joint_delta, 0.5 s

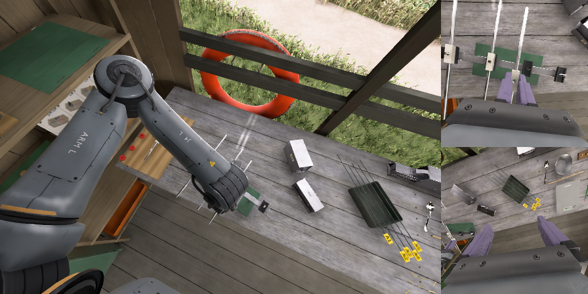R joints 137 12 130 63 68 62 26, 538 -525 488, 1 1 -100, -10 -100 -1, 94. L joints 94 14 -115 126 -71 -31 9, 361 42 159, 34 -7 -94, -20 -98 0, 16. Torso joints 587. Base. Camera 217 25 799, 40 18 -90, 40 -91 0

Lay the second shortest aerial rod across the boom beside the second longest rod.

R501501501499500502501500 L523416478474522521552484 T499 B500500500
